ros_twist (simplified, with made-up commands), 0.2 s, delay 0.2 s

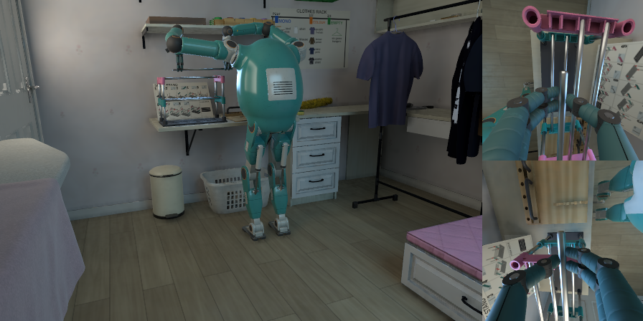R 310 160 1112, 14 1 -99, -99 -1 -14, 6, tips 0 -11 143, 12 11 145, -12 11 145. L 307 484 1110, 15 0 -99, 99 0 15, 5, tips 0 11 144, 12 -11 146, -12 -11 146. Base. Camera -1999 881 1067, 92 -32 -24, -34 -94 -2

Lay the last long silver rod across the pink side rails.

right_twist: {linear: {x: -0.010, y: 0.126, z: -0.054}, angular: {x: 0.00, y: 0.00, z: 0.00}}
right_gripper: {position: 0.000}
right_thumb: {thumb_x: 0.000, thumb_y: 0.000, thumb_z: 0.000}
right_index: {index_x: 0.000, index_y: 0.000, index_z: 0.000}
right_middle: {middle_x: 0.000, middle_y: 0.000, middle_z: 0.000}
left_twist: {linear: {x: -0.015, y: 0.130, z: -0.053}, angular: {x: 0.00, y: 0.00, z: 0.00}}
left_gripper: {position: 0.000}
left_thumb: {thumb_x: 0.000, thumb_y: 0.000, thumb_z: 0.000}
left_index: {index_x: 0.000, index_y: 0.000, index_z: 0.000}
left_middle: {middle_x: 0.000, middle_y: 0.000, middle_z: 0.000}
cmd_vel: {linear: {x: 0.000, y: 0.000}, angular: {z: 0.00}}
